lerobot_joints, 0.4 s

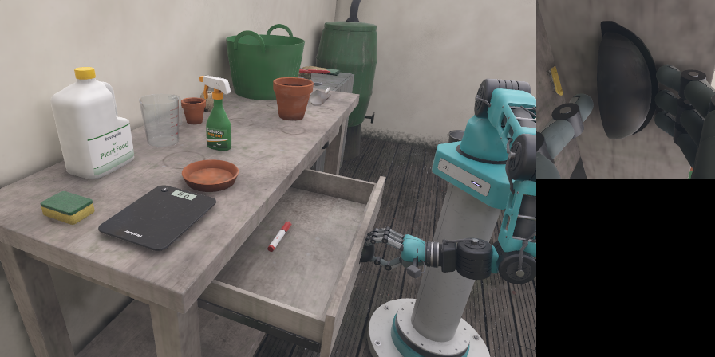R joints -52 88 86 79 7 85, 517 151 769, 70 -68 -20, 16 -13 98, 44, tips 0 -31 122, 19 28 123, 0 28 123, -19 28 123. Camera 1063 767 1361, -34 -82 -46, -93 36 3
{"j1.pos": -51.6, "j2.pos": 88.2, "j3.pos": 86.2, "j4.pos": 78.8, "j5.pos": 7.0, "j6.pos": 84.8, "grip.pos": 42, "thumb_x.pos": 0.0, "thumb_y.pos": -31.3, "thumb_z.pos": 121.7, "index_x.pos": 19.3, "index_y.pos": 28.0, "index_z.pos": 123.3, "middle_x.pos": 0.0, "middle_y.pos": 27.6, "middle_z.pos": 123.1, "ring_x.pos": -19.3, "ring_y.pos": 27.9, "ring_z.pos": 123.2}

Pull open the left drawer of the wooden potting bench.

{"j1.pos": -51.6, "j2.pos": 88.2, "j3.pos": 86.3, "j4.pos": 78.8, "j5.pos": 7.0, "j6.pos": 84.8, "grip.pos": 75, "thumb_x.pos": 0.0, "thumb_y.pos": -48.8, "thumb_z.pos": 121.9, "index_x.pos": 19.3, "index_y.pos": 47.4, "index_z.pos": 123.3, "middle_x.pos": 0.0, "middle_y.pos": 48.3, "middle_z.pos": 123.1, "ring_x.pos": -19.3, "ring_y.pos": 49.5, "ring_z.pos": 123.0}
